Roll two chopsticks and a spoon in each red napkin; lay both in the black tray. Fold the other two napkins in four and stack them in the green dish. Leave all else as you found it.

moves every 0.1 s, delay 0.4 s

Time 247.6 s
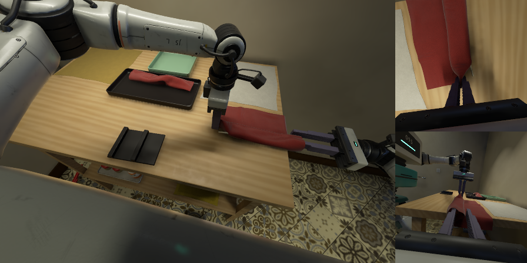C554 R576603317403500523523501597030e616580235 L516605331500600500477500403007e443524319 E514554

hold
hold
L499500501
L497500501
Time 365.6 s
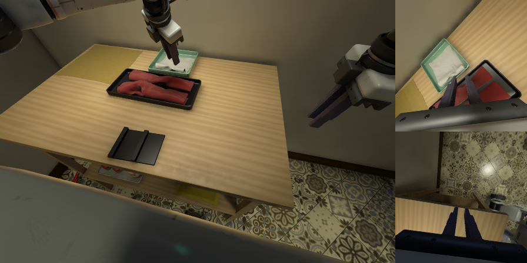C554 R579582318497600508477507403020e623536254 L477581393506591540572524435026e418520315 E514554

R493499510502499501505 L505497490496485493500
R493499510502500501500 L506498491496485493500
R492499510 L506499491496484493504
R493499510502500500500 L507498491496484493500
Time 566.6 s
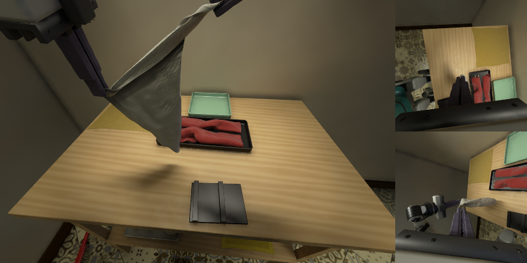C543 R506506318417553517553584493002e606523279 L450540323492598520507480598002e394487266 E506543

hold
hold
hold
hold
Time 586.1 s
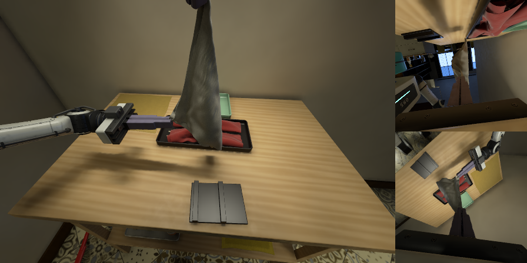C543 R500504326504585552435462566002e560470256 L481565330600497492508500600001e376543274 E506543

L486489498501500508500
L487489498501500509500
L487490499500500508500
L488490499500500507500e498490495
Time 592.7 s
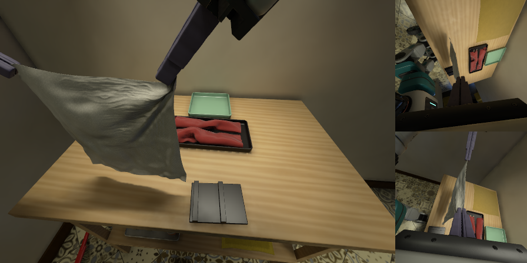C543 R487527310441577524508476597002e594482261 L423526315565575509508481598001e367524253 E506543

hold
hold
hold
hold
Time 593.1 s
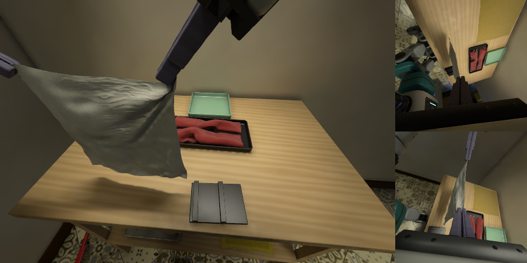C543 R487527310441577524508476597002e594482261 L423526315565575509508481598001e367524253 E506543

hold
hold
hold
hold
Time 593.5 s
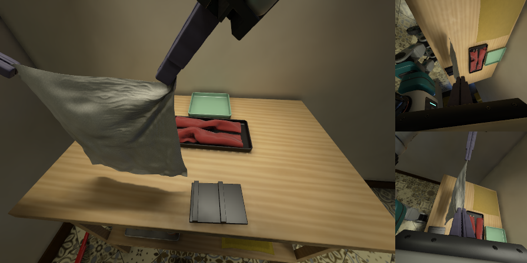C543 R487527310441577524508476597002e594482261 L423526315565575509508481598001e367524253 E506543

hold
hold
hold
hold
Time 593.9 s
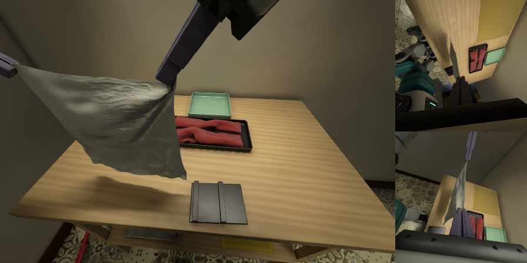C543 R487527310441577524508476597002e594482261 L423526315565575509508481598001e367524253 E506543

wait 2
R499502498500500501500 L498501498
R497504495500500502500 L496503495
R495507491499500503500 L494505491501500500500
R494509488499499504500 L492507488
R493511487498499504500 L491509487
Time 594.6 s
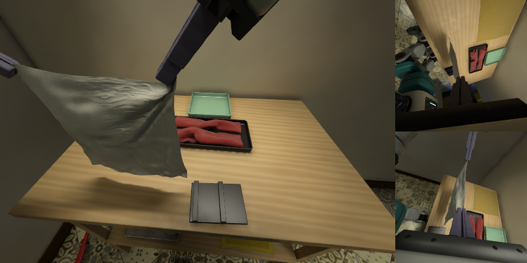C543 R487527310441577524508476597002e594482261 L423526315565575509508481598001e367524253 E506543

R492512487498499504500 L491510487
R493513489498499504500 L493512489
R495514491498499503500 L494514492499500500500
R497516496498500502500 L497515497
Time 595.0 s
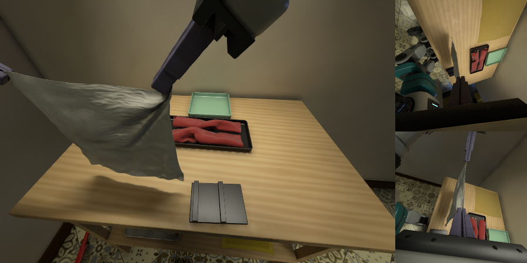C543 R485530306438575523508477597002e596483261 L421528311565575510508480598001e365527250 E506543

R499517501498500501500 L499516502498500500500
R500516506 L500516507498500500500
R501515510499500500500 L500515510
R501515512 L501515512499500500500
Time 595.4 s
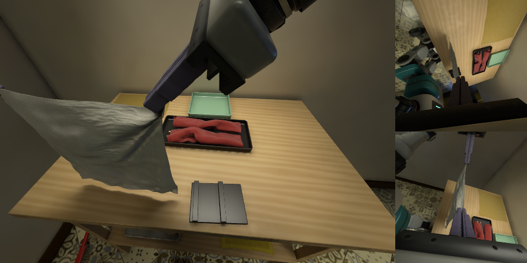C543 R482536301433572520508481598002e597485262 L417534306565575510508480598001e364533244 E506543

R501514514499500500500 L501514514
R501513515 L501514514
R502514515e498506507 L501513514499499500500
R502514514 L501513514
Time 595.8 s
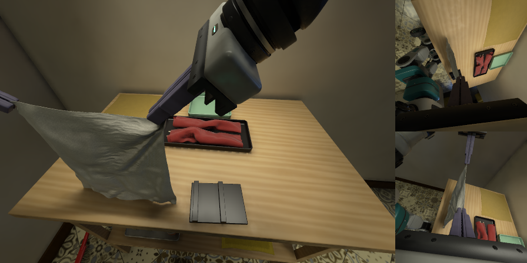C543 R482543304433572518508483598002e597489266 L417541309565575508508483598001e364534244 E506543

R501514514499501500500 L501513514
R501514514 L501514514500500501500
R502514514499500500500 L501514514499500501500
R502513514 L501514514e503494507
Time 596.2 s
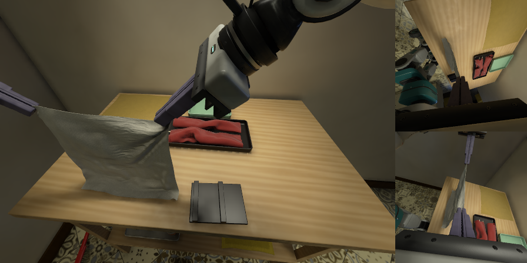C543 R482549310433572517508483598002e596492269 L418547315566575507508484598001e364533246 E506543

R501513515499500500500 L501514515
R501514514 L501513515500500500500
R501514514 L501514514499500500500
R502513514499501500500 L501514514
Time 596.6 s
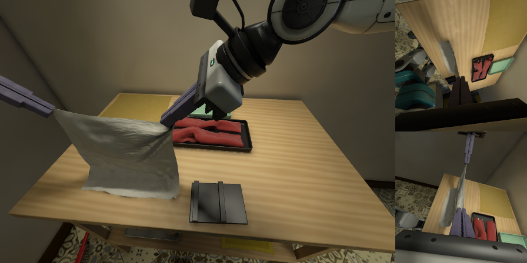C543 R483555316433572516508485599002e595496274 L418553322565576506508486599001e365531250 E506543

R501513514 L501513514
R501514515499500500500 L501513514499499500500
R502514515 L501514514
R502514514 L501514514499500500500
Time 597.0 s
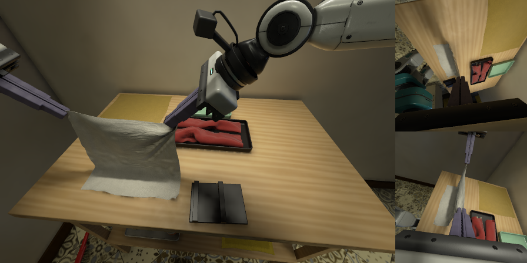C543 R483560322433572516508486599002e595500277 L419558327565576505508486599001e366530253 E506543

R501513514499500500500 L501513514
R501514514 L501513514
R501514514 L501514514
R501513514e495509506 L501513514499499500500
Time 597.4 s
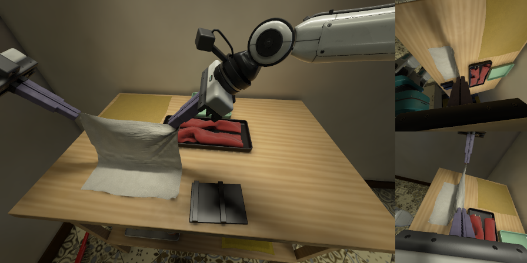C543 R484567329433573515508487599002e593507282 L419565334565576504508488599001e368529259 E506543

R501511513499501500500e496508505 L501512513
R501509509e497507504 L501510509
R501506505e498505503 L501506506500500501500
R500502503e499502501
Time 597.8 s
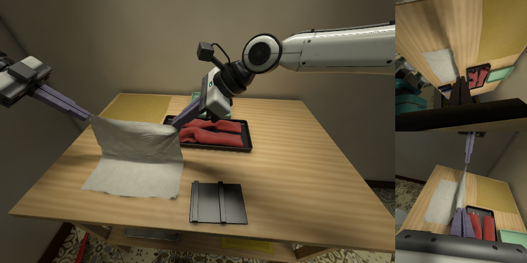C543 R484572334433573514508488599002e592511284 L420570339565576504508488599001e370529263 E506543

R500500501e500500500
hold
hold
hold
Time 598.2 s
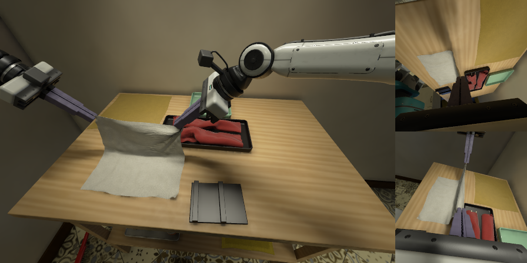C543 R485576338433573514508489599002e590514286 L420574344565576503508490599001e372528267 E506543

R500502498 L499502498501500499500
R499504496502499500500 L498503496502500499500
R498507493504499500500 L497506493504500500500
R497509490505500500500 L496508490506500500500
R497510488505500500500 L496510488506500499500
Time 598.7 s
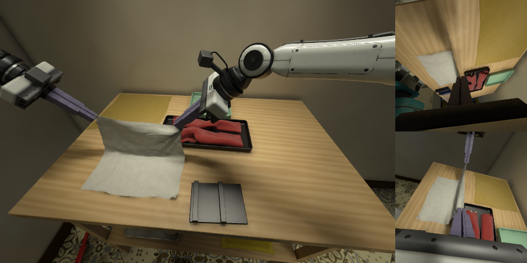C543 R485576338433573514508489599002e590514286 L420574344565576503508489599001e372529266 E506543

R498510488505500499500 L496511487505500499500
R498511488503500499500 L497511488504500500500
R498511487502500499500 L498511487503500500500
R498511487502500499500e494487497 L498512487503500500500
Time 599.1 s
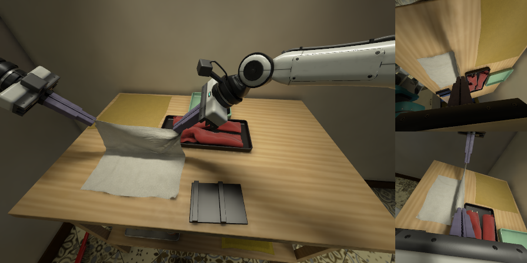C543 R484580335433572517508483598002e591512285 L419577340565575508508483598001e368532259 E506543

R498511487e492485497 L498512487503500500500
R499511487502500499500 L498511487503500501500
R499511487 L498511487503500501500
R498510487502500500500 L498511487503500500500
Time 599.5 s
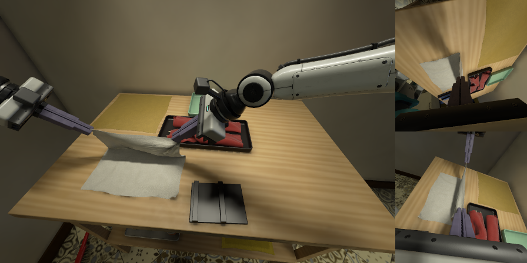C543 R483584330433572521508479597002e590509284 L418581335565575512507477597001e365534252 E506543

R497511487 L498511487503500500500
R498511487502500499500 L498511487503500500500
R499511487e466475491 L498511487503500500500
R499510488502500499500e469481492 L498512487503500500500
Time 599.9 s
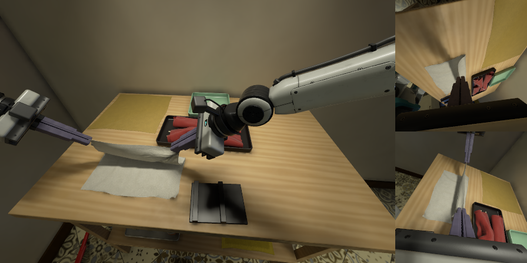C543 R482589325434572523507476597002e586502283 L417587330565575516508473596001e363538244 E506543

R498510488502500499500e472487494 L498512487503500501500
R498511488502500499500e473490495 L499511487503500501500
R498511487502500499500e476493497 L499511487503500500500
R499511487e478496497 L498511487503500500500e501510482
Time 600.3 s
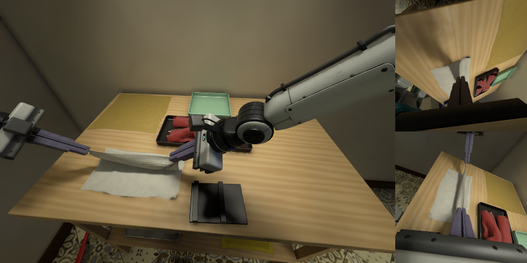C543 R482593319434571525507474596002e574492280 L416591324565574520507468595001e363541236 E506543

R499511487502500500500e478497497 L498511487503500500500
R498511487502500500500e479499498 L498511487503500500500
R498510488502500499500e482501500 L498512487503500500500
R499511488502500499500e486503501 L498511488503500500500
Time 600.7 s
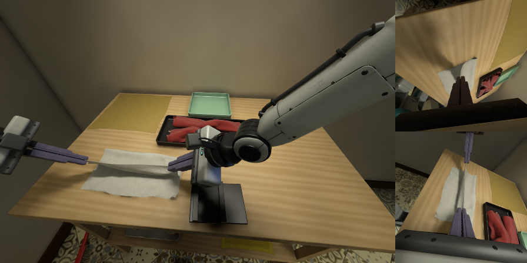C543 R481599313435571527507470595002e560487277 L415597318564573524507463593001e363544226 E506543

R499510488e489504502 L499510489502500501500
R500507491501500500500e492503501 L499508492502500501500
R499504495e494502501 L499504495
R499503497e497501501 L499502497
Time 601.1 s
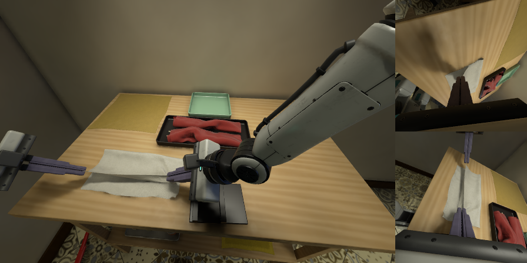C543 R480603307436571529507467594002e552487277 L414602312564572527507459591001e364547218 E506543

R500501499500500499500e499500500
hold
hold
R500500498 L500500499
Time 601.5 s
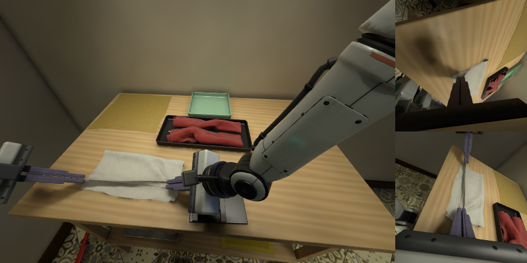C543 R480606304436570530507466594002e549488278 L414605309563572529508457590001e365548215 E506543

R500499497500500500510 L500500498500499500510
R499499496500500500508 L499500497500499500509
R499499496500500500518 L499500498500500500519
R499499495 L499500497
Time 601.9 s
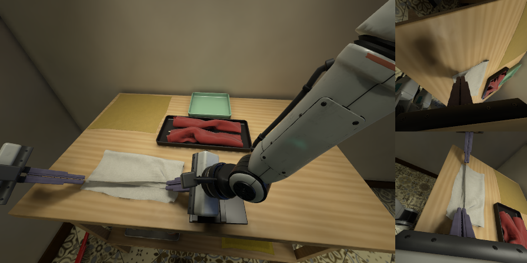C543 R480606304436571530507466594002e549488277 L414605309563572529508457590001e365548215 E506543

R500500493 L499500496
R501500491 L498499495
R501500490 L497499496
R501499491499501500500 L496498497
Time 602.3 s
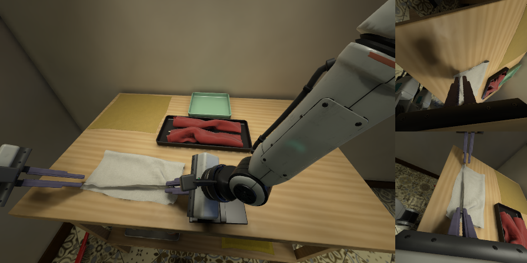C543 R480606302436571530507466594012e548487276 L414605308563572529507457590011e365549213 E506543

R502497491498501500500 L495497497
R504494489496501500500 L492495496498499501500
R508490489494501500500 L490493495497499502500
R512485495494501499500 L490492496497499503500
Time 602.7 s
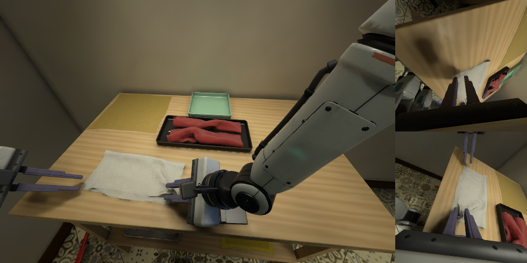C543 R480606298436571530507466594020e546486275 L413605306563572529507457590020e365549211 E506543

R515481501494500497500 L492490498497499503504
R515480504494500497500 L496488502497499504500e498498506
R516480506494500497503 L501487506497498504506e497497511
R516482508496497495500 L503486508496498504500e496496514
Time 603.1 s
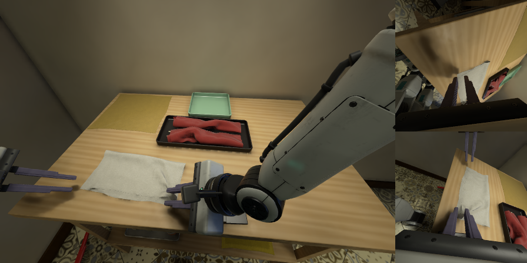C543 R483602294437573527508472596020e554482272 L409602304561574528507459591020e366548210 E506543

R516482510498494494505 L502486508496499505503e496495514
R517483512499492494500e540510500 L502486508497499505500e497495515
R518485512499492494507e542518503 L502487507497499504500
R518485512498492493500e537521504 L502490506498499503500
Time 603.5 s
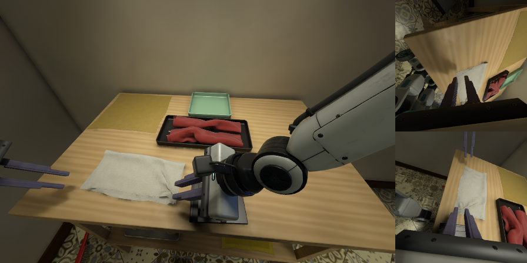C543 R488594296440577521508479598020e568479268 L408597305557578526507463593026e365547212 E506543

R517484512498492493500e530521504 L501494504
R517485512499492494500e524520505
R516487511499493494503e518517505 L500499500
R512490508499494495500
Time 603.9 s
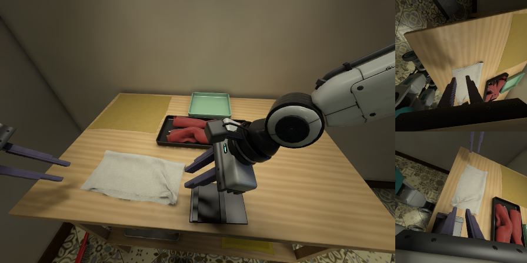C543 R497586301446583512494482598027e589486268 L409591308551583523508469595029e363545220 E506543

R507494504499496497500 L500500500499500500500
R503497501
hold
hold
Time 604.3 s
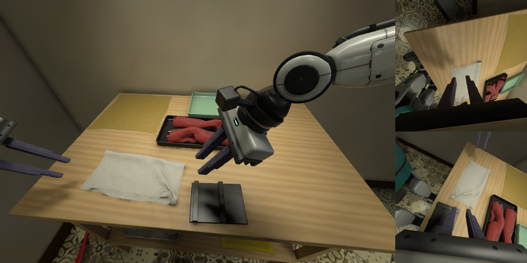C543 R504580306453588505482484597030e597493270 L409590309550584523507470595029e363545220 E506543

hold
R501500501501497499500 L502501501500499501503
R502500502502494499500 L505501502499498502509
R503501503504489498500 L509501503497497503500
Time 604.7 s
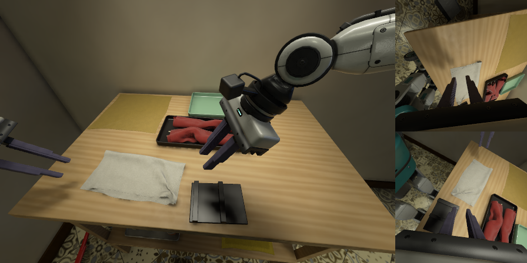C543 R505579307454589503479485597030e597493270 L409590309550584522507470595029e363545221 E506543

R505500503506485497500 L513502503496496504516
R506500504506483497500 L515503503495496505500
R506501504506482497503 L515502503495496505507
R506501505506482496500 L515502504495495505500
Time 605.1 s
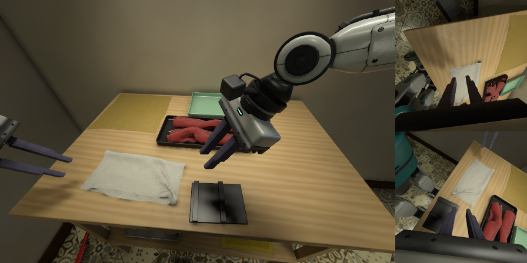C543 R506579308456590502470483594030e598495271 L411590310547585522506473596036e363544223 E506543

R506500505507482496500 L515503504496495505507
R506500505507482496500e498503503 L515503504496496505500
R506500504506482497500e498502503 L516502504495496505507
R506500505506482497500 L516502504495495505500
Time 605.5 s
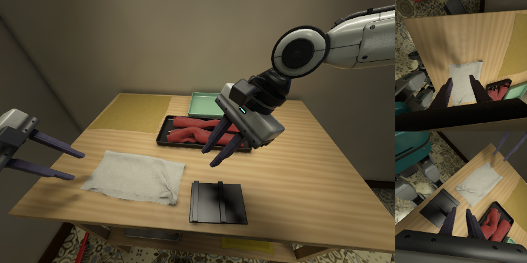C543 R508579309460592499445477580031e598498273 L418591311539590518501480598052e362541231 E506543

R507501505506481496500 L515502504495495505508
R507501505507481496500 L515502503495496505500
R506500505507482496503 L515502504495496505507
R506500505506482497500 L515502504496495505500
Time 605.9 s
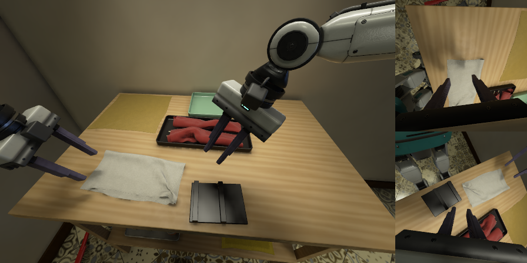C543 R511579312465594498424473560033e598500275 L425593313531594514495487599066e363538241 E506543

R506500505506482497500 L515502504496495505507
R507501506507482496500e497500501 L516502503495496505500
R506500506507482496500e497499501 L516503503495496505504
R506500505506482496500e498500501 L516505503496495505500
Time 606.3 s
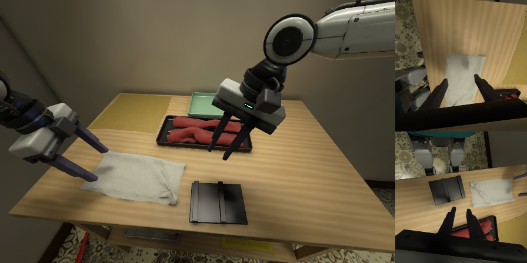C543 R514579314471596498410473533033e597502277 L431594315522597509489493599081e366535253 E506543

R506500505506482497500 L515507502497495506500
R507500506507482497500 L516510502498495505500e514493523
R507500506507482496503 L517511502499495505505
R506501505506482496500 L516511502500495505500
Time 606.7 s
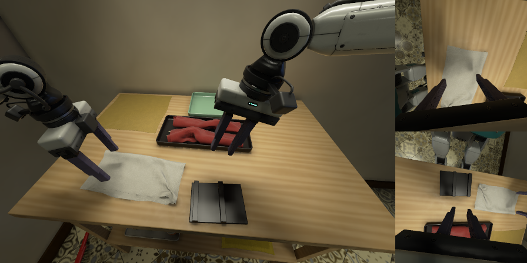C543 R517579316476597500403476505036e596502277 L438595316514599503482499598092e371532266 E506543

R505500505506483496500 L515511501499495505503
R504500505505487497500 L511509501499496503500e514494516
R503500503503491499500 L507506501499498502500e510490510
R502500502502493499500 L507505499e510484507
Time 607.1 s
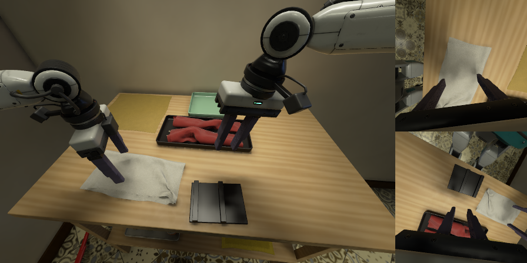C543 R519579318480598504404482479036e596503277 L444598317507600502476500597097e376530273 E506543

R502500502502494499500 L514507496499501500500e516467508
R502500502502494499500 L511506497499501501500e526445506
R503500502503493499500 L498504503500497502500e527441499
R504500503504490498500 L493508505501496502500e516469499
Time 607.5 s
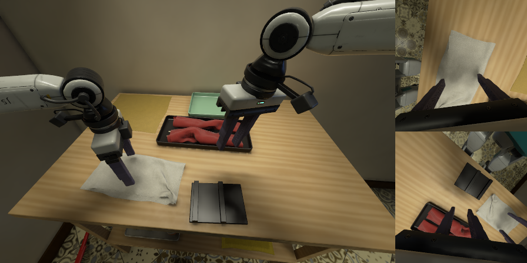C543 R521579320483598506409487461039e597504278 L449602317502600500471500596100e382528281 E506543

R504499505505487497500 L496513502e507495504
R503500504504488497500 L500513500e504501505
R503500503503493498500 L500508500e504500503
R501500501501497500500 L500504499e502499501
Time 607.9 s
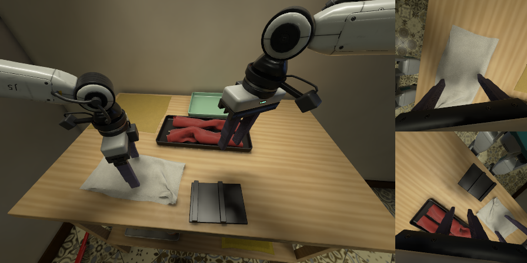C543 R522579321484598509415491449039e597504278 L450605318500600501469499595100e392506283 E506543

R500500500500499500500 Le501499500
hold
hold
hold
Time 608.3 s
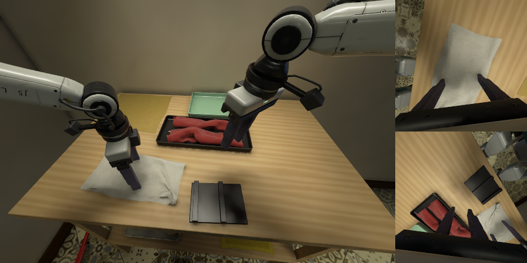C543 R523579323486598511422496438039e598505278 L450610318499600500469499595100e394506284 E506543

L500501500
L500502500
L500503500
L500503500
L500503500
hold
